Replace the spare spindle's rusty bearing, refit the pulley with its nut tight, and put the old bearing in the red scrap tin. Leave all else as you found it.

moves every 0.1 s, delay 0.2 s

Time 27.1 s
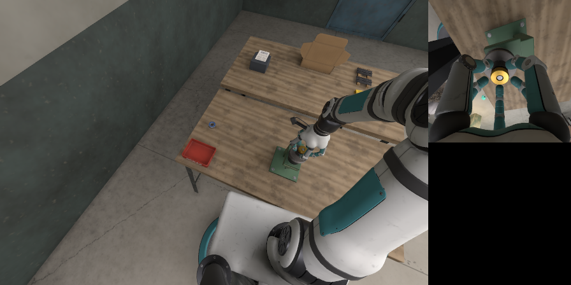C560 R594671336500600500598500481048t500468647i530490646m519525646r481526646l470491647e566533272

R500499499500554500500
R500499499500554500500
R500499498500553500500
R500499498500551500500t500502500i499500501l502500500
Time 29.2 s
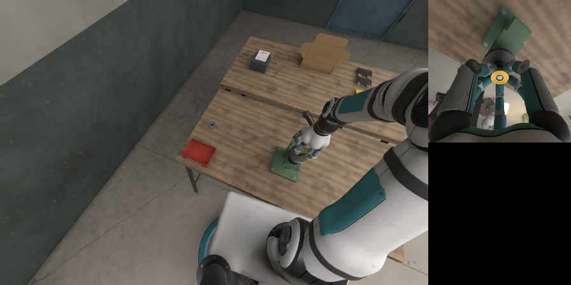C560 R594671336500600500579500439029t500478647i522493647m513519646r487519647l479492647e566533272

R500498499500447500500
R501499499500447500500
R500499499500446500500i480504489
R500498499500446500500
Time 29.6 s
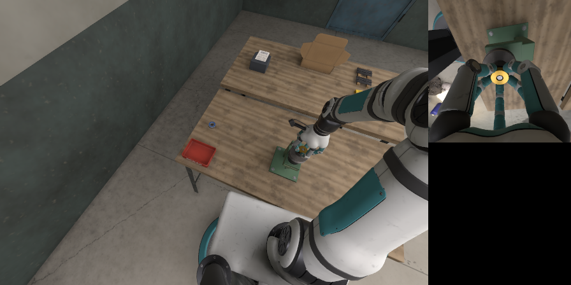C560 R594670336500600500599500514029t500478647i522493647m513519646r487519647l479493647e566533272

R500499499500447500500
R500499498500447500500
R500498498500446500500
R500499499500446500500
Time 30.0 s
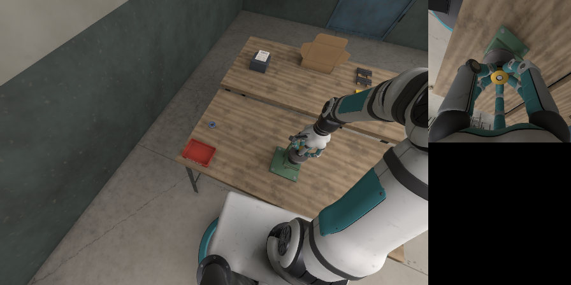C560 R594670336500600500559500580029t500478647i522493647m513519646r487519647l479493647e566533272

R500499499500446500500
R500498499500447500500
R500499499500447500500
R500499498500446500500
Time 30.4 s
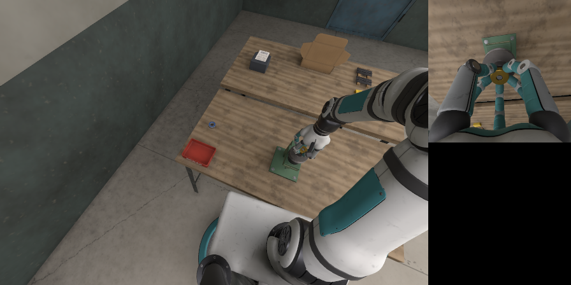C560 R594670336500600500484500599029t500478647i522493647m513519646r487519647l479493647e566533272

R500498498500446500500
R500499499500447500500
R500499499500447501500i481504490m491484491r510484490
R500498498500446500500
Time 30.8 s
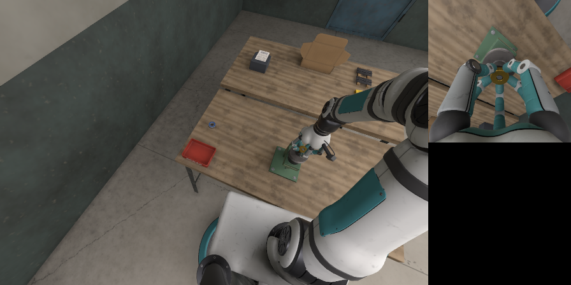C560 R595670336500600500418500558029t500478647i522493647m513519646r487519647l479492647e566533272

R500499498500446500500t500512494i484504492m492486492r509486492l515507492
R500499498500446500500t500505498i493502497m497494497r504494497l507503497
R500499498500447500500t500499500i501500500m500501500r500501500l500499500
R500499499500456500500
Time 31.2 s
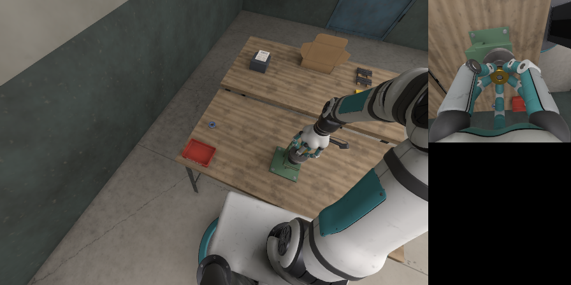C560 R595670336500600500402500482030t500478647i522493647m513519646r486519647l479492647e566533272

R500499499500469500500r500501500l499500500
R501499499500489500500t500500499i500499500m501500500r500501500
R501499499500509500500t500498499i501499499m502501499r499502499l498501499
R500499498500528500500t500494499i505498499m505504499r497504499l494500499
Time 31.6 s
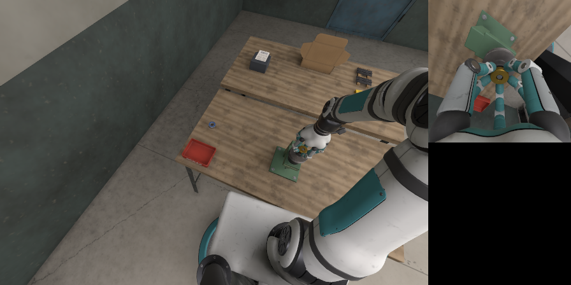C560 R594670336500600500432500427033t500475647i524493647m513520647r486520647l477491647e566533272

R500499498500544500500t500492500i507498500m505506500r496505500l492498499
R500499499500552500500t500495500i505498500l494498500
R501499499500553500500i503499500m502502500
R501500499501553500500m500501500
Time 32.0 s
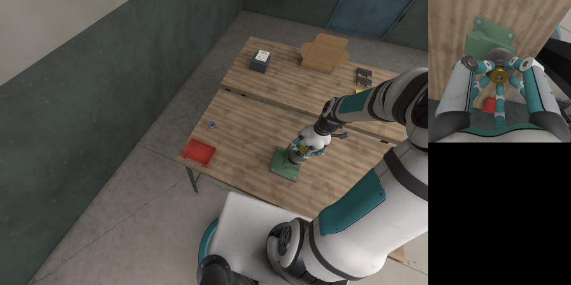C560 R594670336500600500410500455043t500470646i528491646m517523646r483523646l472491646e566533272

R500500499501554500500
R500499499500554500500
R500499499500553500500
R500499499500553500500
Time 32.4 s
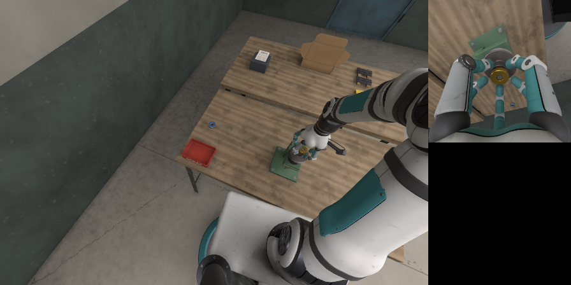C560 R595670336500600500406500533048t500468646i530490647m519526646r482525647l469490646e566533272

R500499498500553500500
R501499499500553500500
R501499499500554500500
R501499499500554500500
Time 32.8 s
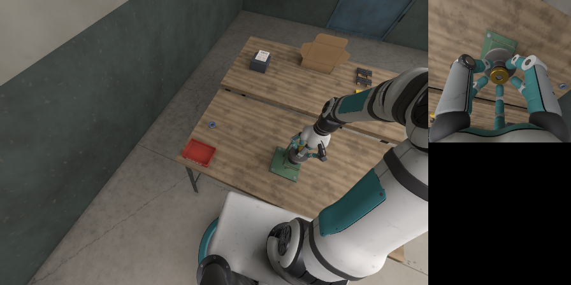C560 R594670336500600500466500594048t500468646i531490647m518526646r482526647l469490646e566533272

R500499499500553500500
R500499499501553500500
R500500498501553500500
R501500498500554500500
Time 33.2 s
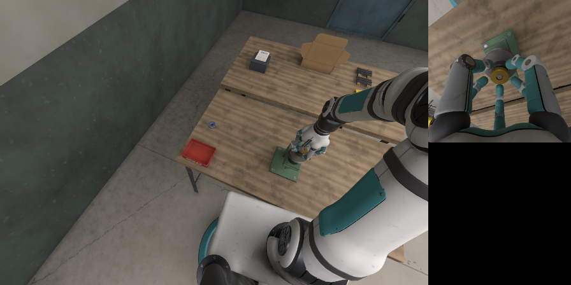C560 R595670336500600499534500594048t500468646i531490647m518526646r482526647l469490646e566533272

R501499499500554501500
R500499499500553500500
R500499499500553500500
R500499499501553500500
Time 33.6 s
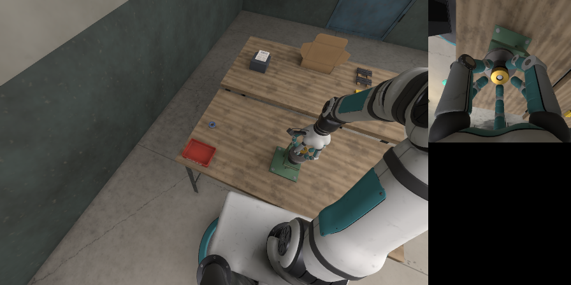C560 R595670336500600500591500541048t500468646i531490647m518526646r482526647l469490646e566533272

R501499499501554500500
R500499498500554500500
R500499498500553500500
R500499499500553500500
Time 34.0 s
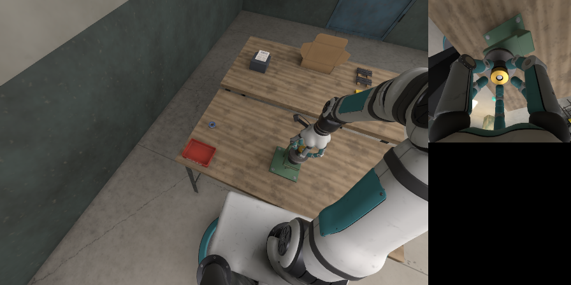C560 R595670336500600500589500455048t500468646i531490647m518526646r482526647l469490646e566533272

R501499499500553500500
R501500499500553500500
R500500499500548500500t500503500i497501500m499498500r502497500l502501500
R500499499500536500500t500506500i494502500m497495500r504494500l506502500
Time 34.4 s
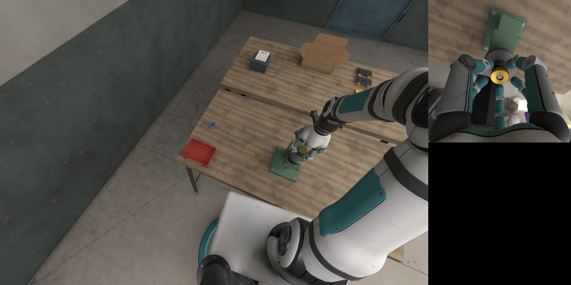C560 R595670336500600500531500405048t500468646i531490647m518526646r482526647l469490646e566533272

R500499498500522500500t500509500i491503500m495492500r506492500l509503500
R500499498500510500500t500510500i490503500m494491500r503495500l511504500
Rt500504500i495502500m497496500r504495499l505502500
Rt500501499i498501499m499499499r502498499l501500499
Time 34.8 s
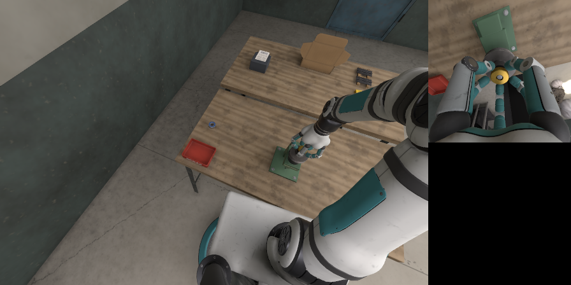C560 R594670336500600500484500401034t500475647i524492647m515521647r486520647l475492647e566533272

Rt500506497i492503496m495493496r506492496l507502496
R501500499500495500500t500511495i485505492m491488493r509487492l514504493
R501499499500487500500t500514493i481506489m489485490r511483489l518506490
R500499499501474500500
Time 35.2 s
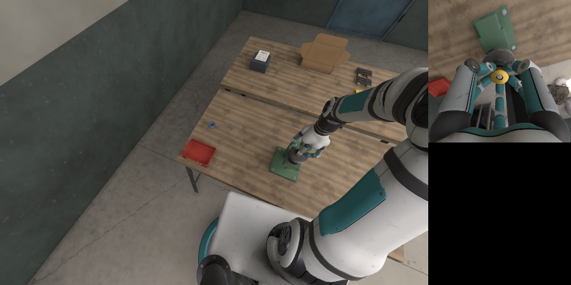C560 R594670336500600500484500401031t500476647i523493647m514519647r487519647l477493646e566533272

R500499499501460500500m491485491r512485490
R500498499500451500500i483505491l517505491
R500498499500447500500
R500499499500446500500
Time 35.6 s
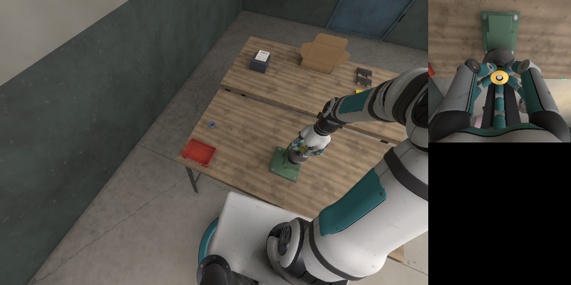C560 R594670336500600500530500404029t500477646i522493646m512519646r487518647l478493646e566533272

R500498499500446500500
R500498499500446500500
R500499499500447500500
R500498498500447500500
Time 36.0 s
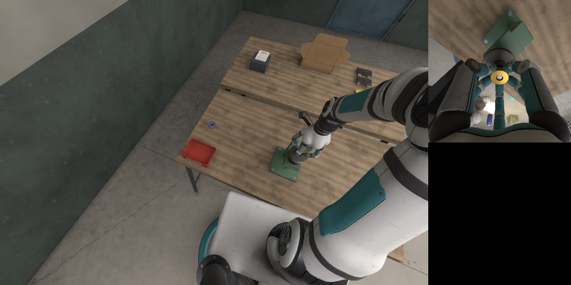C560 R594670336500600500589500455029t500477646i522493646m513519646r487518647l478493646e566533272

R500498498500446500500
R500499498500446501500m492484491
R500499498500447501500
R500498498500447500500
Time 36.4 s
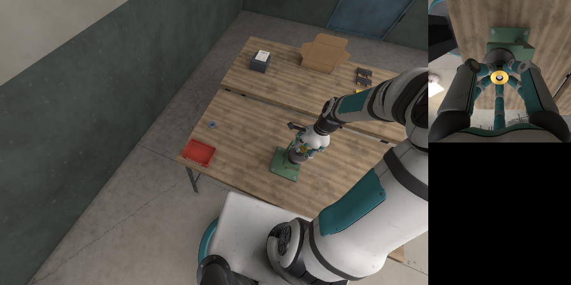C560 R595670336501600500595500532029t500477646i522493646m513519646r487518647l478493646e566533272

R500498498500446500500
R500499498500446500500
R500499498500447500500
R500498498500447500500
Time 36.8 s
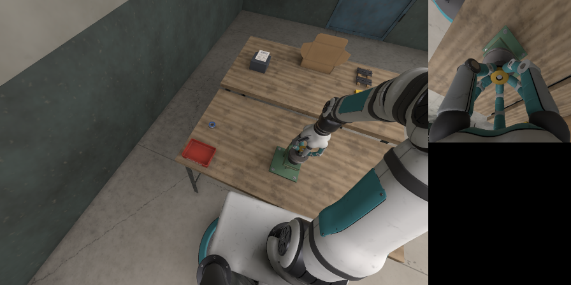C560 R595670336500600500535500594029t500477646i522493646m513519646r487518647l478493646e566533272

R500499498500446500500
R500499498500446500500
R500498498500446500500
R500499498500447500500l517503492
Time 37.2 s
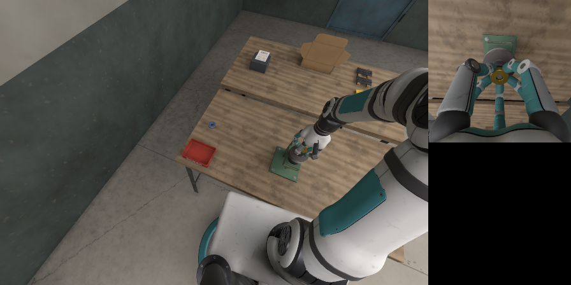C560 R595670336500600500457500590029t500477646i522493646m513519646r487518647l478493646e566533272

R500499498500447500500
R500498498500446500500
R501499498500446500500
R501499498500447500500
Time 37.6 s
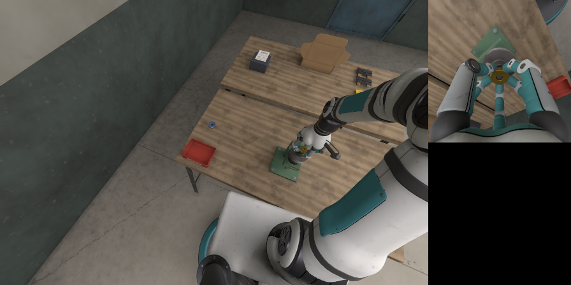C560 R594670336500600500409500542029t500477646i522493646m513519646r487518647l478493646e566533272

R501499498500447500500t500509496i488503494m495489494r508490494l512503494
R501499499500446500500t500502499i497501499m499497499r502498499l503501499
R501499499500449500500t500499500i501500500m500501500r500501500l499500500
R501499499500460500500
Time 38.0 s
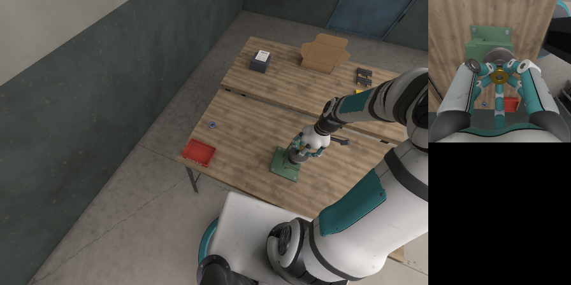C560 R595670336500600500410500456030t500476647i522493647m513519646r486518647l478493646e566533272

R500499499500476500500t500499500m501500500r500501500l499500500
R500499499500497500500i501499500m501500500
R501499499500517500500t500497499i503498499m503502499r498503499l497499499
R501499499501535500500t500492499i507497499m505506499r495506499l494498499
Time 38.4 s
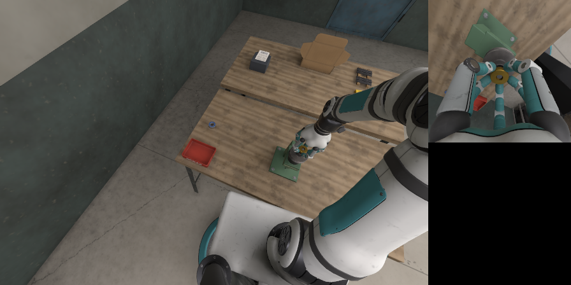C560 R594670336500600500434499425034t500474647i524493647m514521647r486520647l476492647e566533272

R500499498501548500500t500494500i506498500m505505500l494498500
R500499498500553500500m503504501
R500499499499553500500m501501501
R500500499500553500500
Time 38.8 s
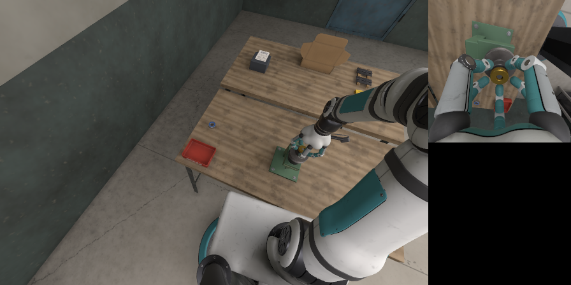C560 R595670336500600500402500482047t500468646i530490646m518526646r481525646l470491646e566533272

R500500499500554500500
R501499499500554500500
R501499499500553500500
R500499499500553500500
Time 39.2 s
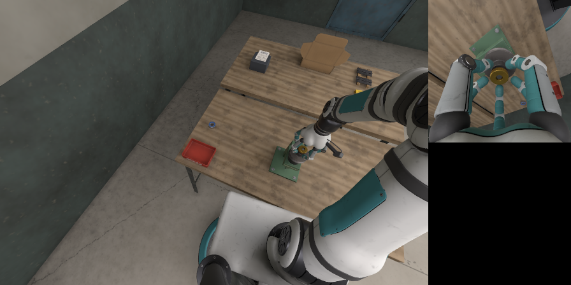C560 R595670336500600500418500557048t500468647i530490646m519526647r481526646l470490646e566533272

R500499498500554500500
R500499499500554500500
R501499499500553500500
R501499499500553500500
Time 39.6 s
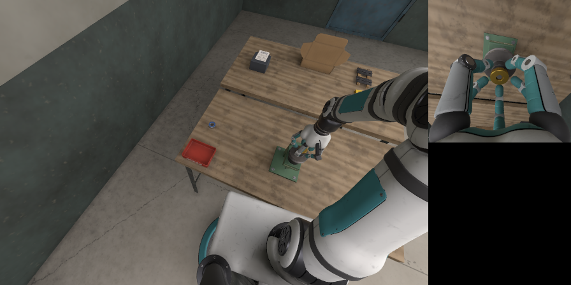C560 R594670336500600500484500599048t500468647i530490646m519526647r481526646l470490646e566533272

R501499498500553500500
R500499499500553500500
R500500499500554500500
R500500499501554500500
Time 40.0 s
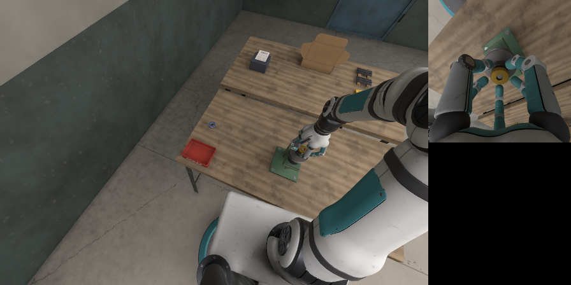C560 R595670336500600500550500586048t500468647i530490646m519526647r481526646l470490646e566533272

R501499498501553500500
R501499498500553500500
R500499499500554500500
R500499499500554500500
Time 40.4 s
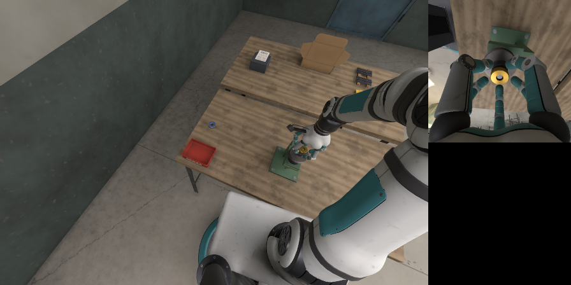C560 R595670336500600500597500525048t500468647i530490646m519526647r481526646l470490646e566533272

R500499499500553500500
R500499499500553500500
R500499499500553500500
R501499499501553500500
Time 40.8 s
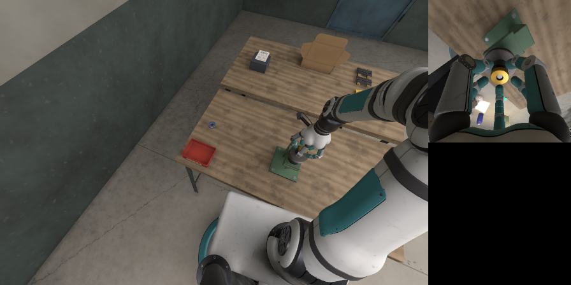C560 R595670336500600499585500448048t500468647i530490646m519526647r481526646l470490646e566533272

R501500498501554500500
R500499498500553500500t500501500i499501500m499499500r501500500l501500500
R500499499500543500500t500504500i496502500m497496500r503497500l504501500
R500499499500530500500t500508500i493503500m495493500r505494500l507502500
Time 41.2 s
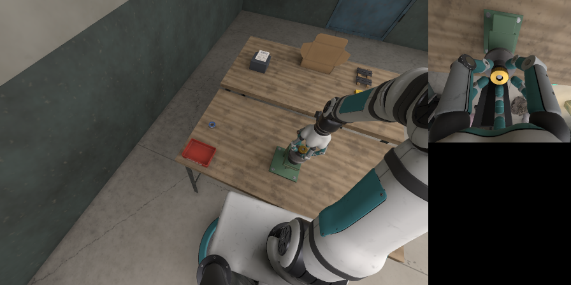C560 R595670336500600500522500403048t500468647i530490646m519526647r481526646l470490646e566533272

R500499499500516500500t500510500i490503500m494491500r506492500l510503500
R500499499500506500500t500505500i495501500m497495500r506492500l507502500
Rt500499500i495501500m499499499r503496500l505502500
Rt500504498i496501498m496495497r501498498l503501498
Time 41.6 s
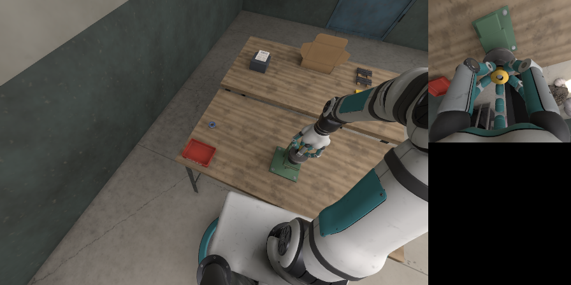C560 R594670336500600500484500401033t500476647i523493647m514520648r486520647l477493647e566533272

R501500499500499500500t500509496i489504495m492489494r505493495l510503495
R501500499500492500500t500514493i483506490m488484490r509487491l516505491
R500499498500483500500t500514493i481506489m488483489r511485490l518506490
R500499498500469500500i482505490r511486491
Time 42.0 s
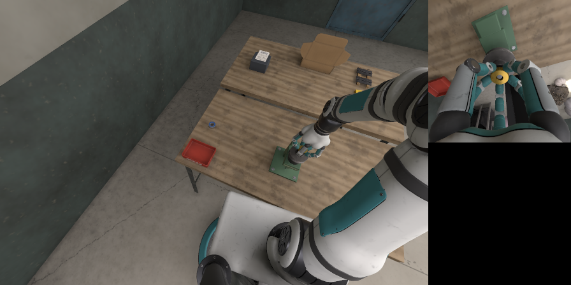C560 R595670336500600500488500401031t500477646i522493647m513519647r486518646l478493646e566533272

R500499498500455500500
R500499498500448500500r512487491
R500499499500446500500m489484490
R500499499500446500500
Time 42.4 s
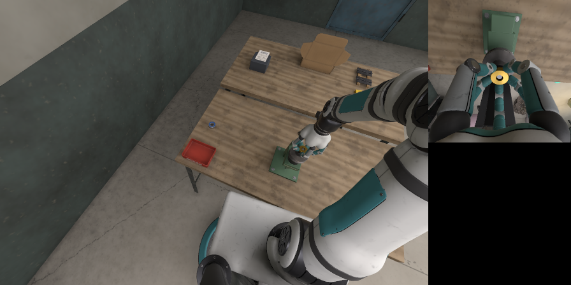C560 R595670336500600500546500411030t500477646i522494646m513519647r486518646l479493646e566533272

R500499498500447500500
R500499498500447500500
R500499498500446501500
R500499499500446501500
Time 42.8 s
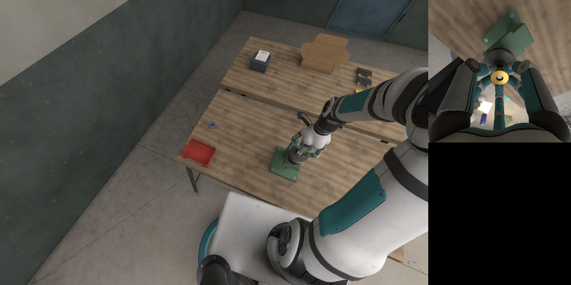C560 R594670336501600500596499471030t500477646i522494646m513519647r486518646l479493646e566533272

R500499499500447500500
R500499498500447500500t500513494i482503491r512487491
R500499498500446500500
R500499499500446500500
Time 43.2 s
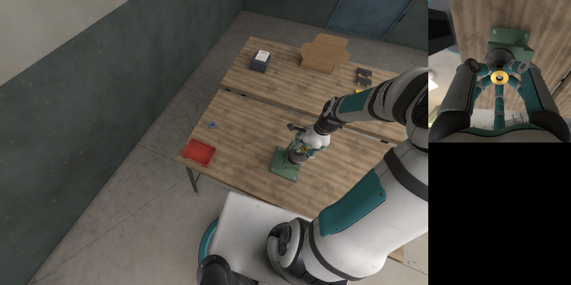C560 R594670336500600500592500539030t500477646i522494646m513519647r486518646l479493646e566533272

R500499499500447500500
R500499498500447500500
R500499498500446500500
R500499499500446500500
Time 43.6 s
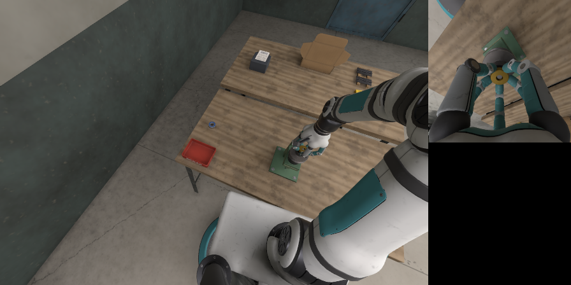C560 R594670336500600500528500596030t500477646i521493646m514519647r486518646l478493646e566533272

R500499499500447500500
R500499498500447500500
R500499498500446500500
R500499499500446500500
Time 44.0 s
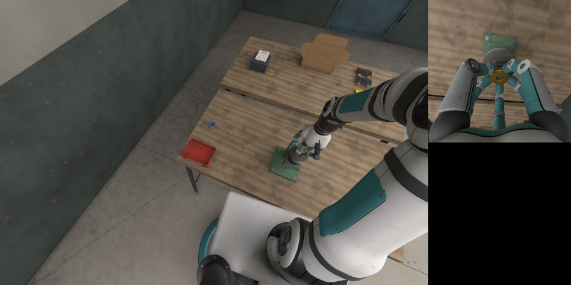C560 R594670336500600500460500591030t500477646i521493646m514518647r486518646l478493646e566533272

R500499499500447500500
R500499498500447500500
R500499498500446500500
R500499499500446500500t500512494i483505491m489485491r511488492l517504491
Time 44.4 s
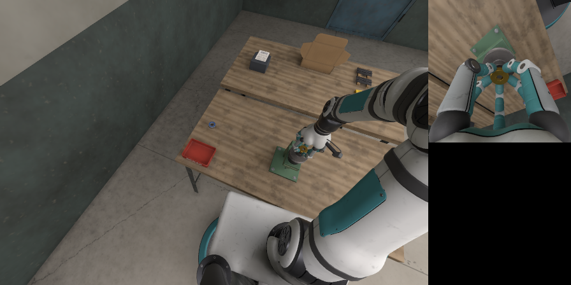C560 R594670336500600500406500535030t500477646i521493646m514518647r486518646l478493646e566533272

R500499499500446500500t500506497i492503496m495493496r506494496l509502496
R500499498500447500500t500500499i499500500m499500500r500500501l500501500
R500499498500454500500t500499500i500499500m500501500r500501500l499500500
R501499499500465500500i500499500m501500500r500501500
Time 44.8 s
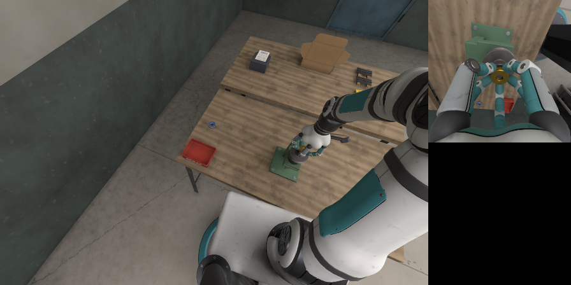C560 R594670336500600500410500457031t500476646i522493646m514519647r486519646l478493646e566533272

Rt500500499i500500499m501500500l499500500
R500499499500505500500t500499499i501499499m501501499r500501499
R500499498501525500500t500495500i505498499m504505499r498505499l495499499
R500499499501541500500t500492501i508497500m504506500r496507500l494498500
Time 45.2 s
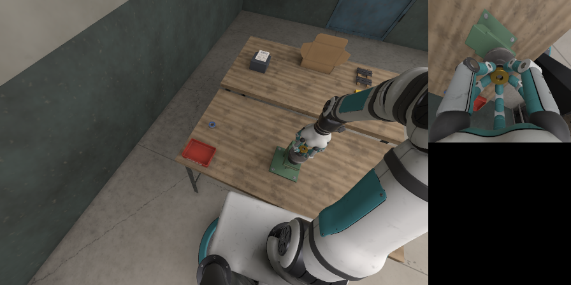C560 R595669336500600500433500426034t500475646i524492647m515520647r485520647l476492647e566533272

R501499499500549500500t500495500i506498500r496505500
R501500499500552500500t500498500
R500500499500552500500r499500500
R500499498500552500500r500500501
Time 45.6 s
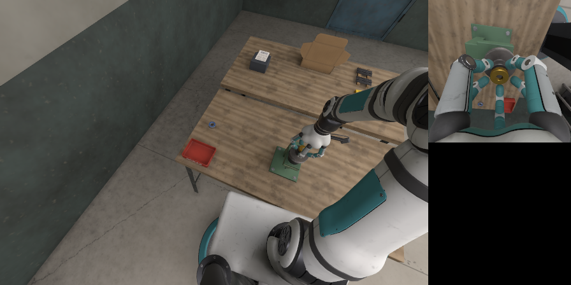C560 R595670336500600500401500488048t500468646i530490646m519525647r481526646l471490647e566533272

R500499499500552500500l499500500
R501499499500552500500
R501499499500552500500
R500499499501553500500
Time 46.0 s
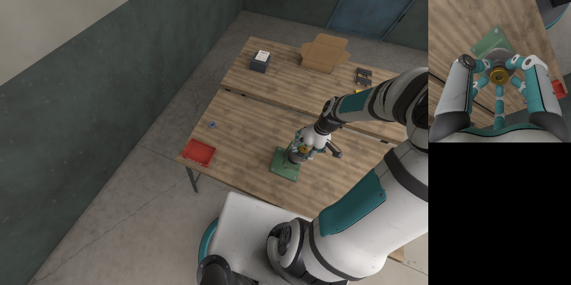C560 R594670336500600500415500553048t500468646i530490646m519526647r481526647l470490647e566533272

R500499499501553500500
R500499498500552500500
R501499498500552500500
R501499499500552500500
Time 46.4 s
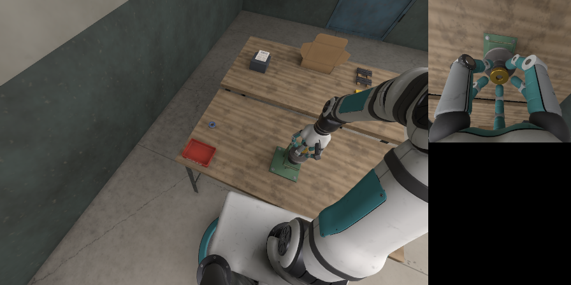C560 R594669336500600500486500599048t500468646i531490646m519526647r481526647l470490647e566533272

R500499499500552500500
R500500499500552500500
R500500499501552500500
R501499499501552500500
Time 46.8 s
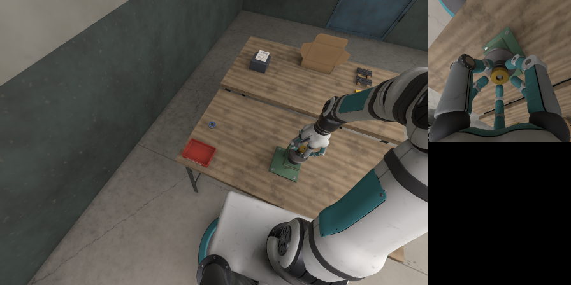C560 R594669336500600499551500586048t500468646i531490646m519526647r481526647l470490647e566533272

R501499498500552500500
R500499498500552500500
R500499499500552500500
R500499499501553500500
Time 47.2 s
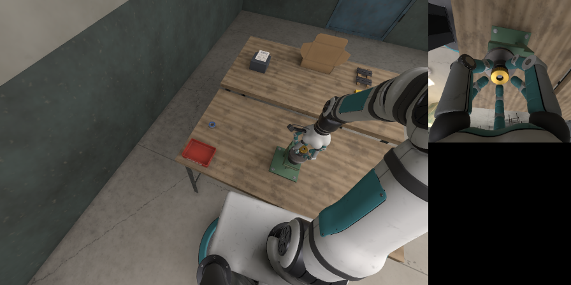C560 R595670336500600499597500525048t500468646i531490646m519526647r481526647l470490647e566533272

R501499499501553500500
R501499499500552500500
R500499499500552500500
R500500499500552500500
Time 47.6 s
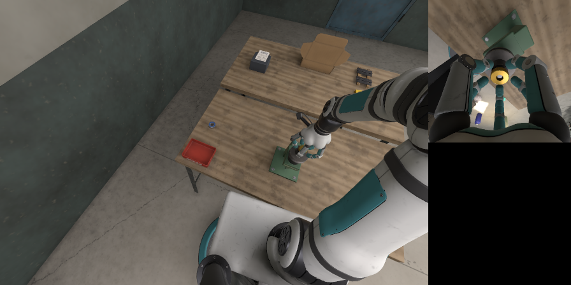C560 R595669336500600500586500450048t500468646i531490646m519526647r481526647l470490647e566533272

R500499498500552500500
R501499498500548500500t500502500i499501501m498498500r502498500l503501500
R500499499501537500500t500505500i496502501m496495500r504495500l506502500
R500500499501525500500t500509500i492503500m494492500r506492500l509503500
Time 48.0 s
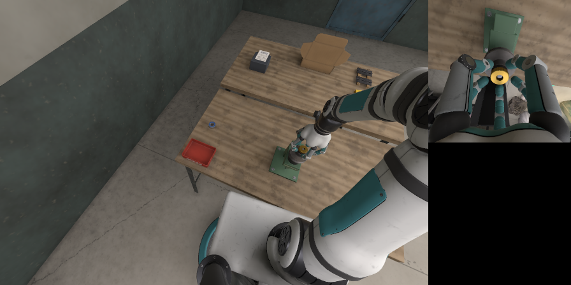C560 R595669336500600499527499404048t500468646i531490646m519526647r481526647l470490647e566533272

R500499499500512500500t500510500i490503500l510503500
Rt500505500i494502499m496495499r504495499l505502499
Rt500501499i499500499m499498499r501498499l502501499
Rt500505497i492502496m494492495r505492495l509503495
